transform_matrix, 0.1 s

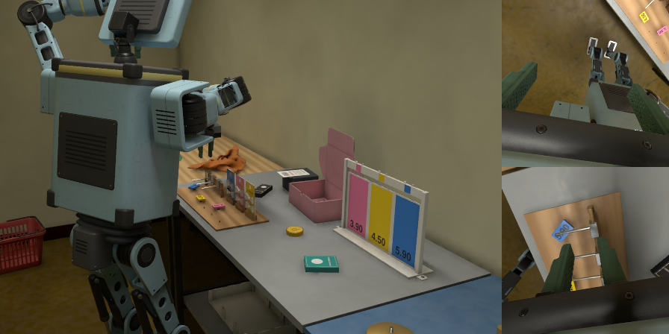R 511 79 150, 2 8 -100, 85 -52 -2, 30. L 270 247 557, 0 0 -100, 0 -100 0, 110. Base. Camera -1227 -1265 747, 80 52 -28, 54 -84 0
right matrix: 0.521 0.853 0.025 0.511 0.850 -0.521 0.083 0.079 0.084 -0.023 -0.996 0.150; gripper: 0.030
left matrix: 1.000 0.000 0.001 0.270 0.000 -1.000 0.000 0.247 0.001 0.000 -1.000 0.557; gripper: 0.110
base: 0.000 0.000 0.000

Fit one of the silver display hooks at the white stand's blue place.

right matrix: 0.529 0.848 -0.004 0.515 0.848 -0.529 0.006 0.073 0.003 -0.007 -1.000 0.124
left matrix: 1.000 0.000 0.002 0.270 0.000 -1.000 0.000 0.247 0.002 0.000 -1.000 0.557
